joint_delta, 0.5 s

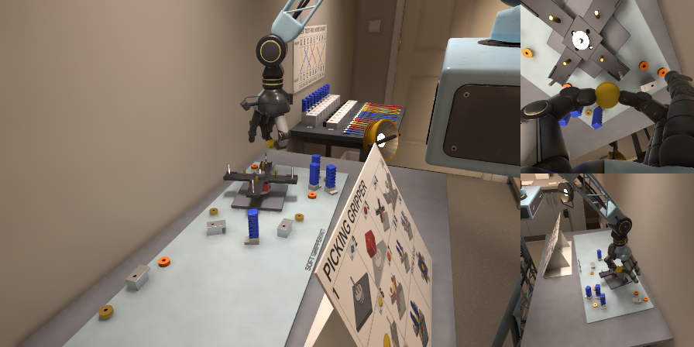R joints 62 61 39 107 -65 37 56, 597 -329 155, 1 0 -100, 81 -59 1, 30, tips 0 -28 157, 30 98 175, 0 26 159, -30 107 171. Torso joints 694. Camera 173 515 505, 44 -79 -43, -88 -47 -4

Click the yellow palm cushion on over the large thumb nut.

R444489501549473485514485t500513494i500497501m500478489r500501500 T499
